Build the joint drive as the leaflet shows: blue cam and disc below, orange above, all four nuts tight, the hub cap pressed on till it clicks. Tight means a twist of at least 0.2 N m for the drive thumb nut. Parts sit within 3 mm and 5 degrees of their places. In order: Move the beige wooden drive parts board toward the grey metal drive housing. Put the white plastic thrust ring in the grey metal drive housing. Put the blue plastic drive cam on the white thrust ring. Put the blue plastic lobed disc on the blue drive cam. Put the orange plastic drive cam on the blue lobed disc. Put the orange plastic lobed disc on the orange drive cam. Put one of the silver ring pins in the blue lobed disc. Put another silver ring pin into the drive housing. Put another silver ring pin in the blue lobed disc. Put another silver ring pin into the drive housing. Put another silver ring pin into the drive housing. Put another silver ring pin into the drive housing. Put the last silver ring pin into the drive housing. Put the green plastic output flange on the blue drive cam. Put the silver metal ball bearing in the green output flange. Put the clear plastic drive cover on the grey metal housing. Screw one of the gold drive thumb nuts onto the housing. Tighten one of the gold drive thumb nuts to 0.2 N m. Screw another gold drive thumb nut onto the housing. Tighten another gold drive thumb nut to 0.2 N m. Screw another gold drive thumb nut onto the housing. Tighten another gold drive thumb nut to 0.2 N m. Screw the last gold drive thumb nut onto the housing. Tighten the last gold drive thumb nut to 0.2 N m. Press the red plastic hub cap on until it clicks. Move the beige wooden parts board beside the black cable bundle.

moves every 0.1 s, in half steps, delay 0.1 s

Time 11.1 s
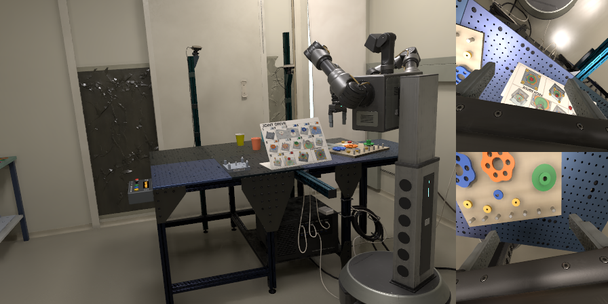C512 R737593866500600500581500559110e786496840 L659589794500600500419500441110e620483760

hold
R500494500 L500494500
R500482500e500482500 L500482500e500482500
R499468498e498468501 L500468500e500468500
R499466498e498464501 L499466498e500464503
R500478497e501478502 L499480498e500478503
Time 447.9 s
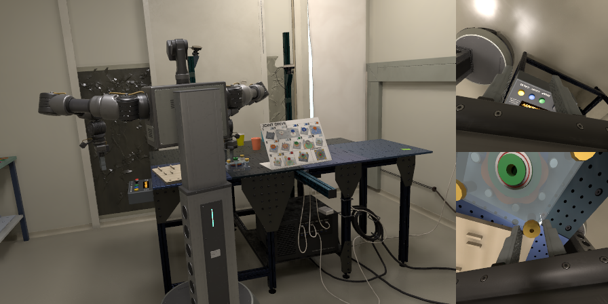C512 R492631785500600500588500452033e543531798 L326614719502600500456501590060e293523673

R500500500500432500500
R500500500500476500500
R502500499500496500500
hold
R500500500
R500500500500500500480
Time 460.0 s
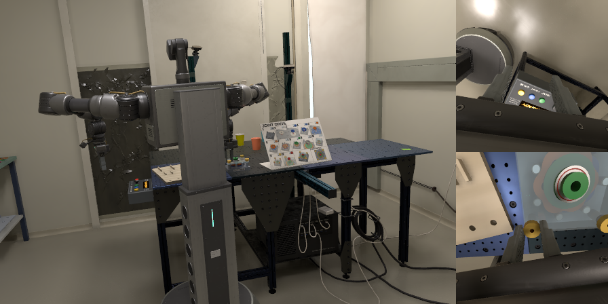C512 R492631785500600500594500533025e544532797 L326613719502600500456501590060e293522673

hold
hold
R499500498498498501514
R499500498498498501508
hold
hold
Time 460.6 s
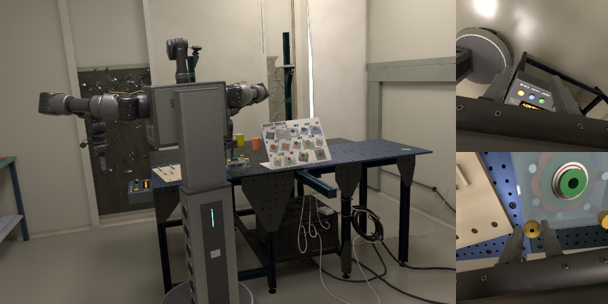C512 R492632785500600500595500531033e544533797 L326613719502600500456501590060e293522673

R500500500500474500500
R501500502500430500500
R501500502500398500500e497496500
R500500500500386500500
R499498498500384500500
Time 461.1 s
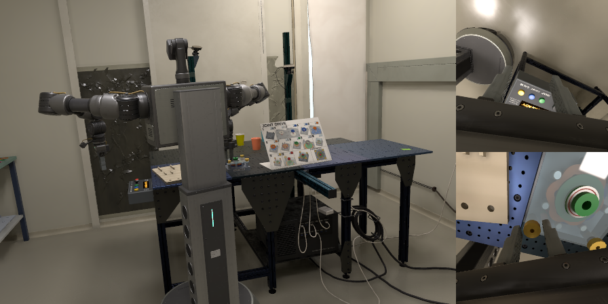C512 R492631785500600500566500575033e544533797 L326613719502600500456501590060e293522673

R502500499500384500500
R500500500500384500500e500496503
R500500500500386500500
R500498500501384502500
R502500499500386500500e501498502
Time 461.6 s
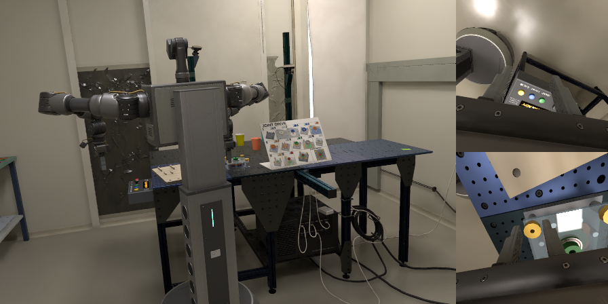C512 R492631785500600500467500594033e543532797 L326613719502600500456501590060e293522673

R500500500500386500500
R498500501500386500500
R500498500500384500500e499498498
R502500499500384500500
R500500500500384500500e497496502
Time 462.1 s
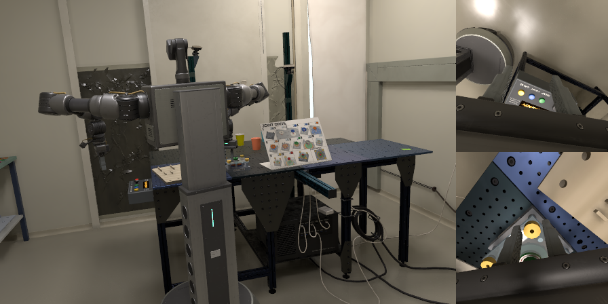C512 R492631785500600500402500519033e543532797 L326613719502600500456501590060e293522673

R500502500500386500500
R500498500500384500500
R500498500501384502500e503494498
R500500500498384501500
R500500500500386500500
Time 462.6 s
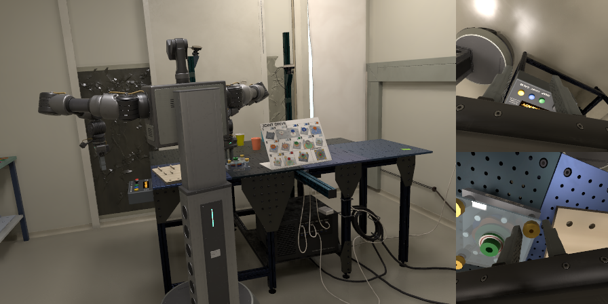C512 R492631785500600500435500424033e543532798 L326613719502600500456501590060e293522673

R500500500500384500500
R500500500500384500500e500498500
R500500500500386500500
R502500499500386500500
R502500499500384500500e499498498
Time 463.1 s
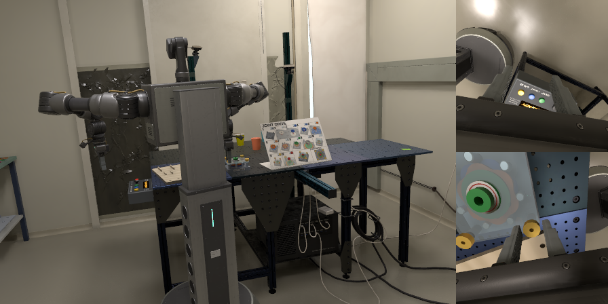C512 R492631785500600500534500406033e543531798 L326614719502600500456501590060e293522673

R500500500500386500500
R500498500500384500500
R500498500500384500500e500496500 Le500500500
R500500500499410498500
R500500500499454498500
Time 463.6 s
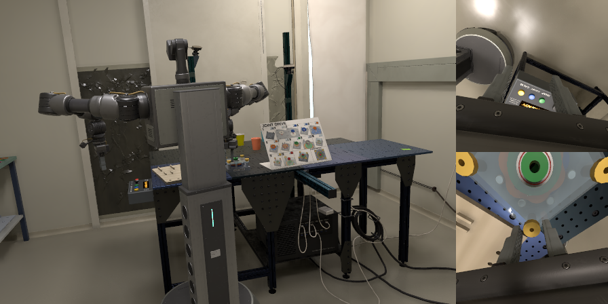C512 R492631785500600501598500480033e543531798 L326613719502600500456501590060e293522673

hold
hold
hold
hold
R500500500500500500481
hold
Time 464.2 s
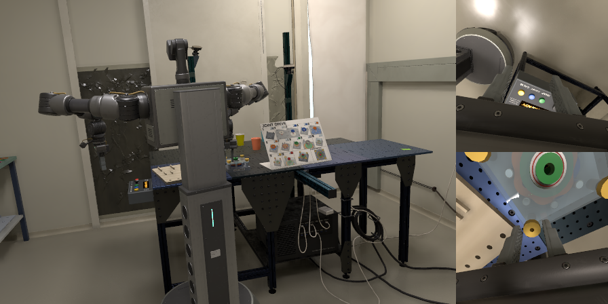C512 R492631785500600500600500492033e543531798 L326613719502600500456501590060e293523673

hold
hold
R500500500500508500500
R500500500501546502500
R500500500501588502500
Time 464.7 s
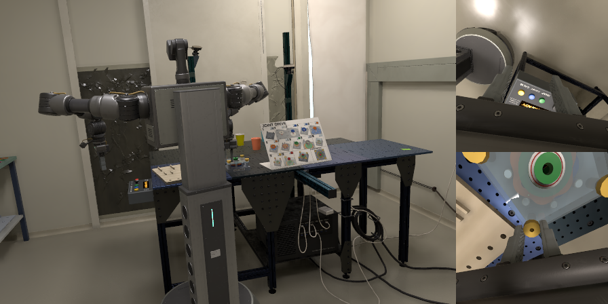C512 R492631785500600500599500486025e543531798 L326613719502600500456501590060e293523673

R500500500500610500500e501500502
R500500500500614500500
R500500500500616500500
R500500500500616500500e502498499 Le501500502
R502500499500616500500
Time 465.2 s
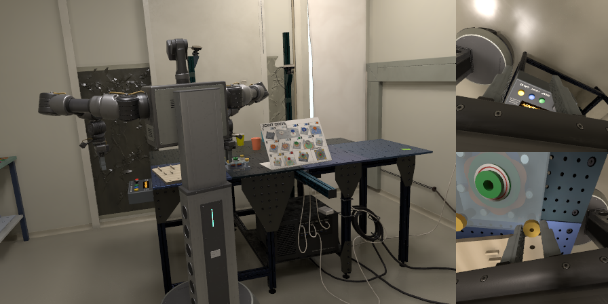C512 R492631785500600500542500409025e543532798 L326614719502600500456501590060e293523673

R502500499500616500500
R502500499500616500500e500498500
R502500499500616500500
R502500499500616500500
R500500497500616500500
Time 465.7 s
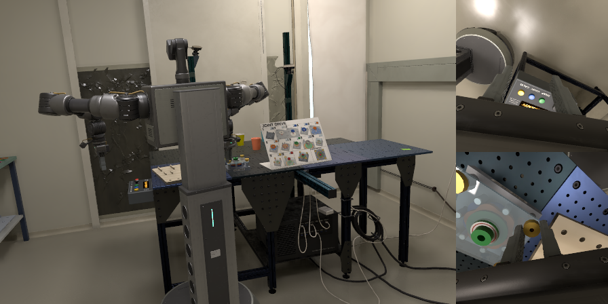C512 R492631785500600500442500418025e543531798 L326614719502600500456501590060e293523673

R500500497500614500500e500502500
R500500497500614500500
R500500497499616498500e497500502
R499500496499616498500
R499500496500616500500e497498502
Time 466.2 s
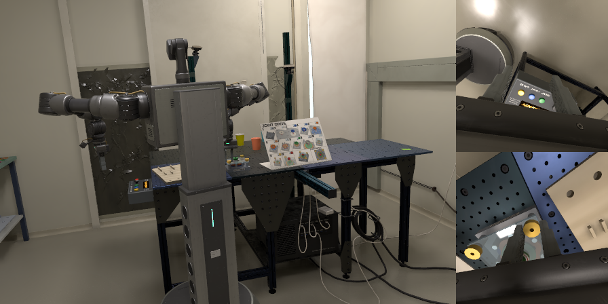C512 R492631786500600500400500509025e544532797 L326613719502600500456501590060e293523673

R499500496500616500500
R499500496498614501500
R498500497498614501500e503500500
R498500497498614501500
R498500497500614500500
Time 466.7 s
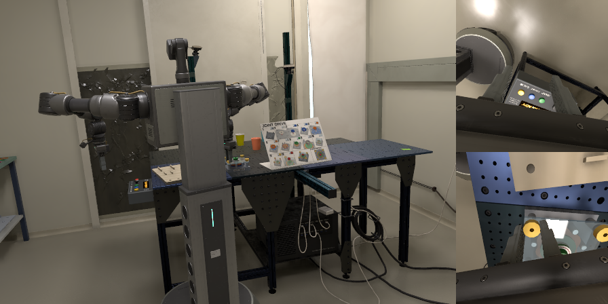C512 R493631785500600500458500591025e544532797 L326613719502600500456501590060e293522673

R498500497500616500500e500500503
R498500497500616500500
R499500498500616500500
R499500498500616500500e501500502
R497500500501614502500
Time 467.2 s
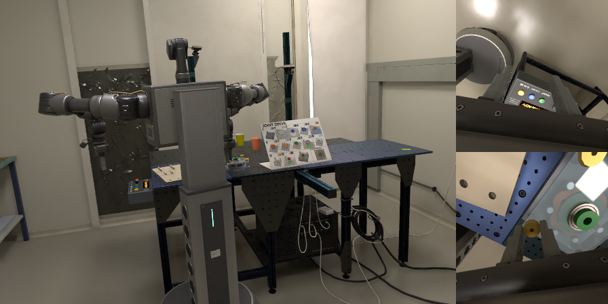C512 R492632785501600500558500582025e544533797 L326613719502600500456501590060e293522673

R497500500501606502500
R497500500500570500500
hold
hold
hold
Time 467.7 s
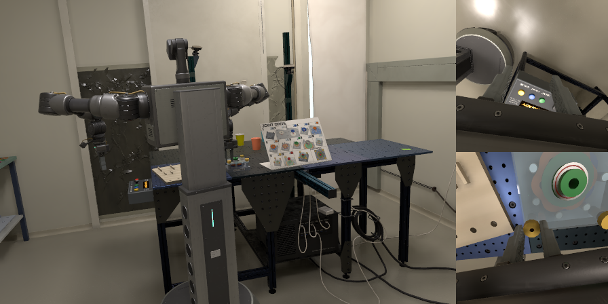C512 R492632785501600500594500533025e544533797 L326613719502600500456501590060e293523673

R500500500501500502515
R500500500501500502508
hold
hold
hold
hold
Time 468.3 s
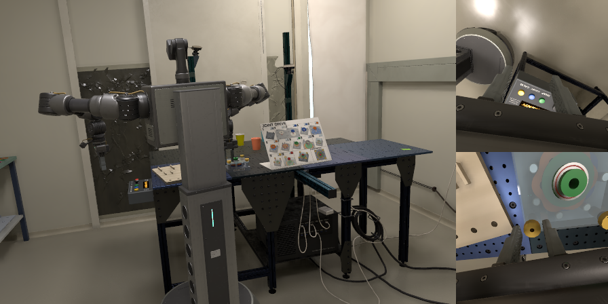C512 R492632785500600501595500533033e544533797 L326613719502600500456501590060e293523673

R500500500500476500500e497492502
R500498500500432500500
R498498501500400500500
R499500498499390498500
R500500500500390500500e498496501
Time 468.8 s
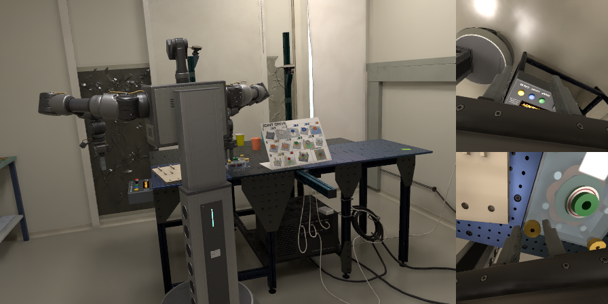C512 R492631785500600500566500575033e544533797 L326614719502600500456501590060e293522673

R500500500500388500500
R500500500500388500500
R500500500500390500500
R502500499500390500500e499498498
R502500499500390500500
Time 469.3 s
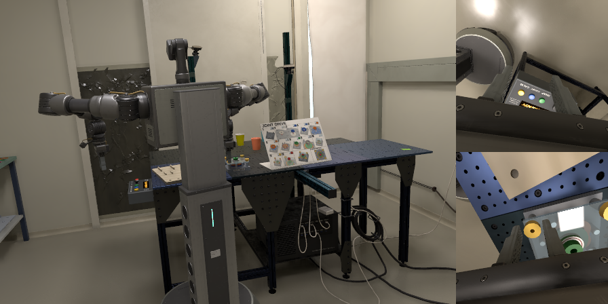C512 R492631785500600500472500596033e544533797 L326613719502600500456501590060e293523673

R500500500500388500500
R500500500500388500500e500496503
R500498500500390500500
R500498500500390500500
R500498500500390500500
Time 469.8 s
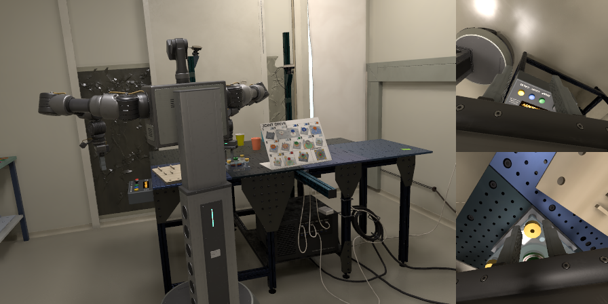C512 R492631785500600500404500527033e543532797 L326614719502600500456501590060e293523673

R500500500500390500500e498498501
R500500500500388500500
R500500500500388500500
R500500500500390500500e500498500
R500500500498388501500
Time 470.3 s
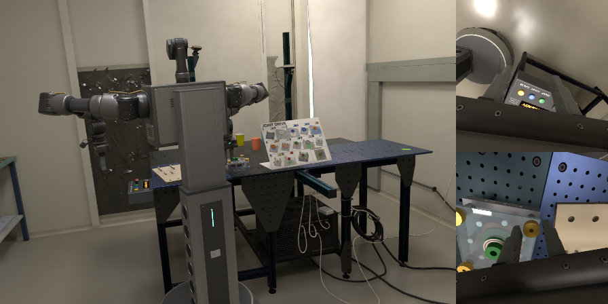C512 R492631785500600500426500433033e543532798 L326614719502600500456501590060e293522673

R500500500498412501500
R502502499500456500500
hold
hold
hold
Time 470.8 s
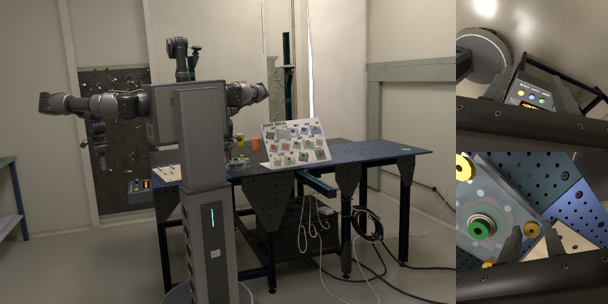C512 R492631785500600500467500405033e543532797 L326614719502600500456501590060e293522673

R500498500500500500480
hold
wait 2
R499500498
hold
R499500498500526500500
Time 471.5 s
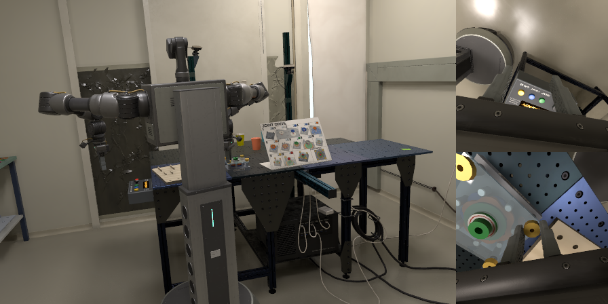C512 R492631785501600500467500405025e543532797 L326613719502600500456501590060e293522673

R499500498500570500500
R499500498501602502500
R499500498501614502500e504500499
R499500498500616500500
R499500498500616500500
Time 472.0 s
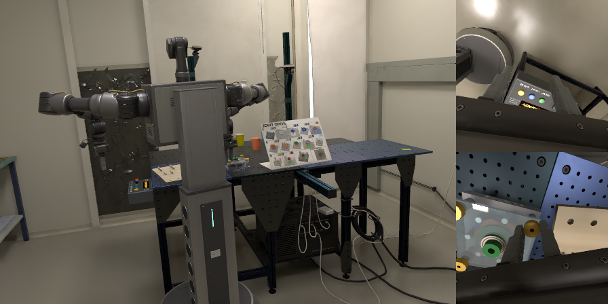C512 R492631785500600501418500443025e544533797 L326613719502600500456501590060e293522673

R499500498500616500500e501500502
R499500498500616500500
R499500498498616501500
R499500498498614501500e502498499
R499500498500614500500
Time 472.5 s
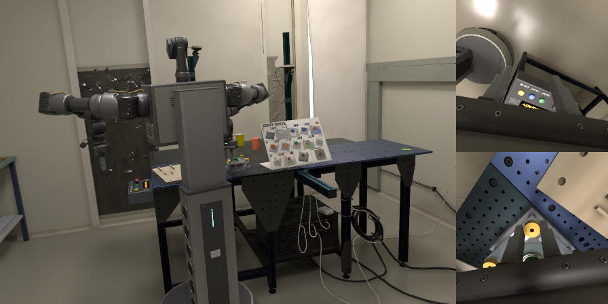C512 R492631785500600500410500543025e544533797 L326613719502600500456501590060e293522673

R499500498500616500500
R499500498500616500500
R499500498500614500500e501500502
R502500499500616500500
R502500499500616500500
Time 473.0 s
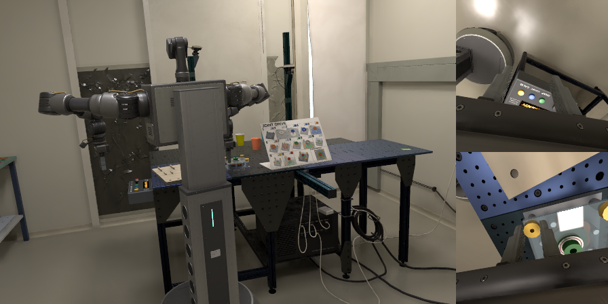C512 R492631785500600500491500600025e544533797 L326614719502600500456501590060e293522673

R499500498500462500500
R499500498
hold
hold
hold
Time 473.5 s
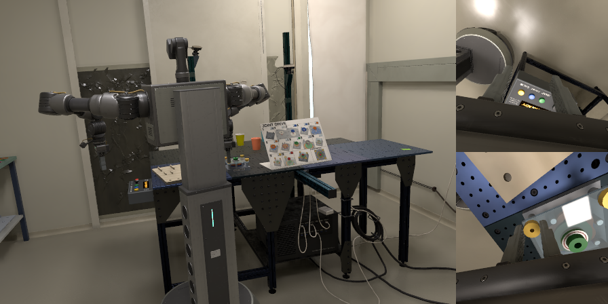C512 R492631785500600501496499600025e544534797 L326613719502600500456501590060e293522673

R499500498500500500517
hold
hold
hold
R500492503e498490501
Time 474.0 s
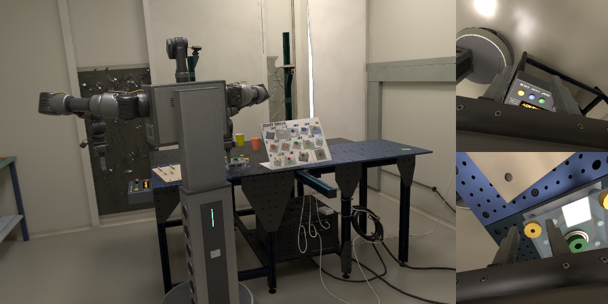C512 R492631785500600501496499600042e544534797 L326613719502600500456501590060e293522673

R500476503e500480500
R488464514497498500500e492470506
R465458537
R444464562
R431480576
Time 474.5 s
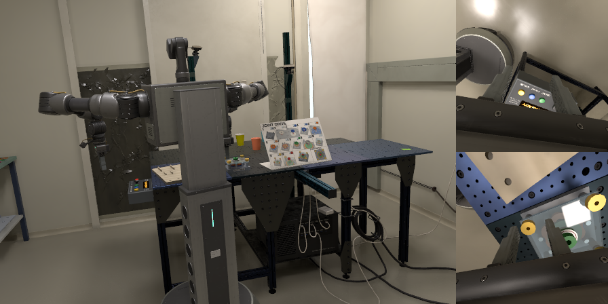C512 R489625789500600500495500600042e542528798 L326613719502600500456501590060e293522673

R424494583500498500500
R422500587e423494523
R424500586e418496519
R423500584503498500500e418496516
R423500584e410500512
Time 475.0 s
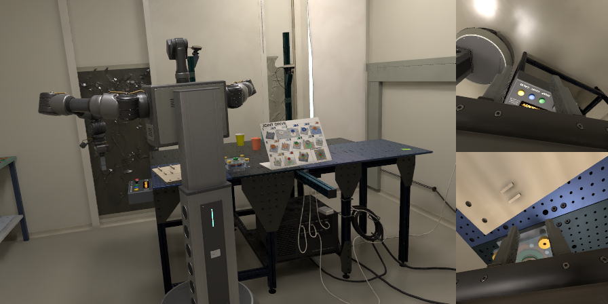C512 R470623811500600499494501600042e523526804 L326614719502600500456501590060e293523673

R422500587e407500510
R424502583500498500500
R426506582
R436518572
R451528555
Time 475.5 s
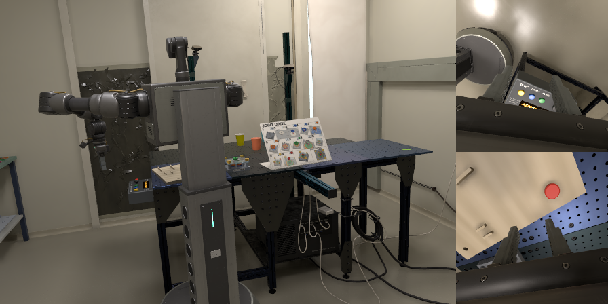C512 R450623833500600498492502600042e497527806 L326614719502600500456501590060e293522674

R469534536503498500500
R487534519
R497524507
R500512500
hold
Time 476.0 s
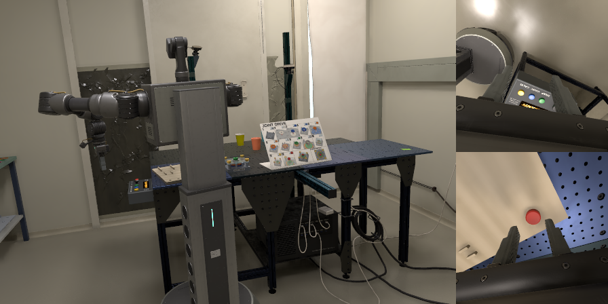C512 R442630842500600499491501600042e483534804 L326614719502600500456501590060e293522673

R500500500
hold
R503502500
R503514500500502500500
R504530502
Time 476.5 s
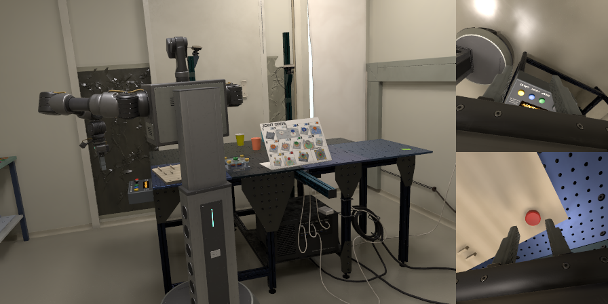C512 R442631842500600500491500600042e483535804 L326614719502600500456501590060e293522673

R504544502502502499500
R504550502
R503542500
R500528500
hold
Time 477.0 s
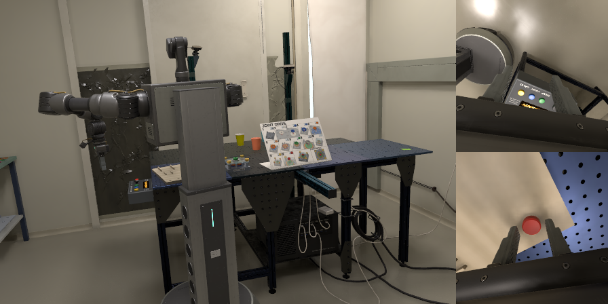C512 R443641842501600500493500600042e481542803 L326614719502600500456501590060e293522673

R500504500
hold
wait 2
R500500500500500500475
hold
hold
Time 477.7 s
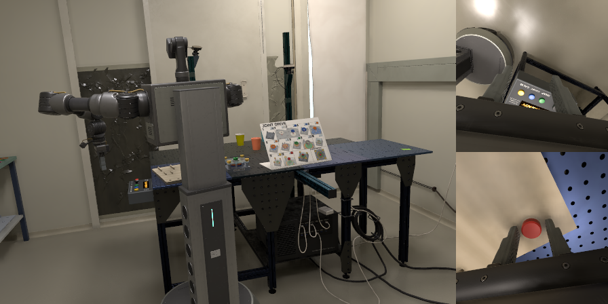C512 R443643842501600500493500600041e480544802 L326613719502600500456501590060e293522673

hold
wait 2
R500496500
R500490500500500503500
R500480500
R500468500
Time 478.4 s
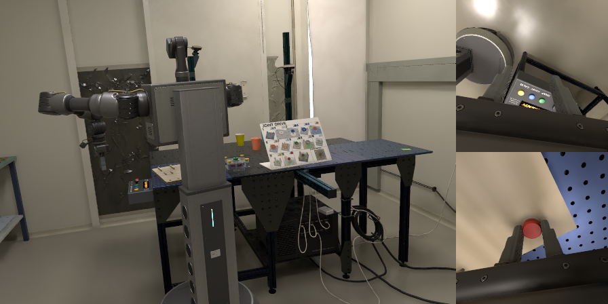C512 R443642842500600500493500600028e481543803 L326614719502600500456501590060e293522673

R500454500
R502442499
R507430495e524444510
R518424487e540436511
R539432475
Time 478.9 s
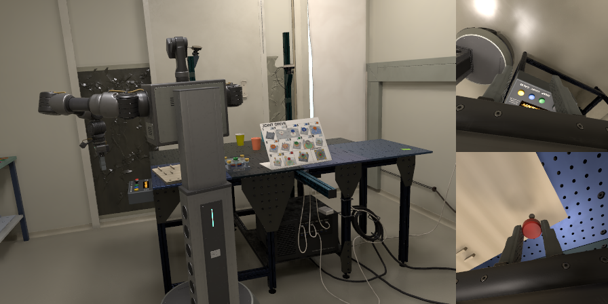C512 R443629842499600501493499600028e486533805 L326614719502600500456501590060e293522673

R569458456
R593480441
R605496433
R605500433
R606502432e617490481
